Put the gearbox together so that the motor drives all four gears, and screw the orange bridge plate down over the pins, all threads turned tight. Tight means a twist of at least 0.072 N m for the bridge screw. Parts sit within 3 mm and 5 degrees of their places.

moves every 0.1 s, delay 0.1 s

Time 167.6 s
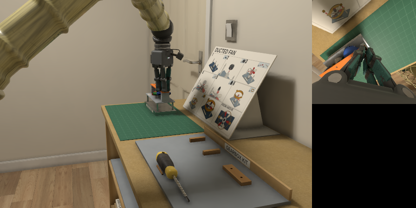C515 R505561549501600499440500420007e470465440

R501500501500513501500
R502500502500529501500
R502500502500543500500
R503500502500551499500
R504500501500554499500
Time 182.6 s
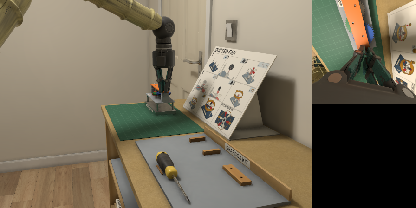C515 R506561545501600501595499470007e410460485

R499500500500500501508
R499500500500500500500
hold
R500500500500500500506
R500497500
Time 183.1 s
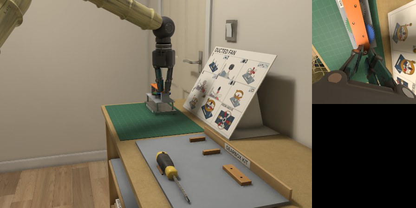C515 R506561546501600501595500470015e410460485

R500493500
R500489500
R499487499
R500489499
R500493500
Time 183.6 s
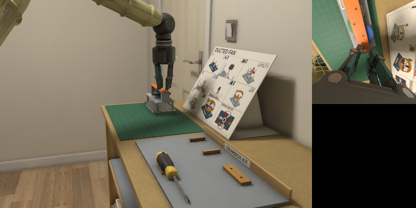C515 R506557545500600501595500470021e410459484

R500497501
hold
hold
R499497494500499499538
R499494486501498498500
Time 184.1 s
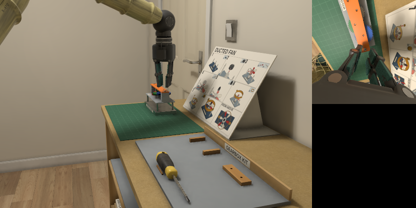C515 R506555545500600501595500470021e410459483

R500488474504497494500e489473476
R500485463507496490500e486460460
R499484454511495486500e479455450
R498486450513493484500
R498489447513493484500
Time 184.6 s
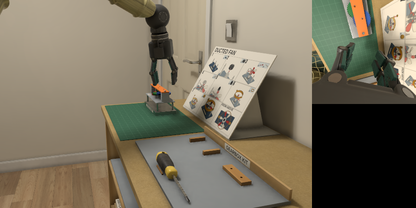C515 R506550530514598511596489475059e403443468

R499492447511493486500e491465440
R500495446506493489500
R499498447501493492500
R498502447497494494500
R499504446495494496500
